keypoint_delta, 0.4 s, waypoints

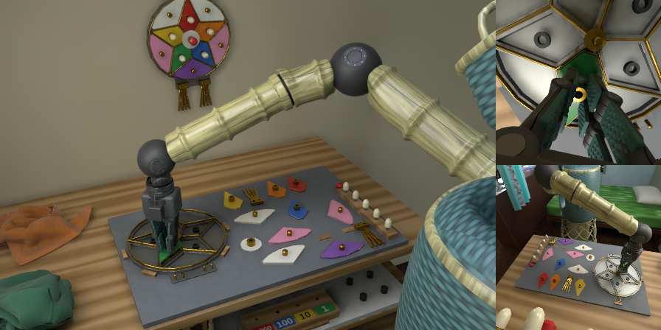R -220 785 1025, 0 100 -1, 98 0 -21, 13. Camera 1626, -1 49 87, 100 3 0

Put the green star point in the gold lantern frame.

R500502498513500498488500503
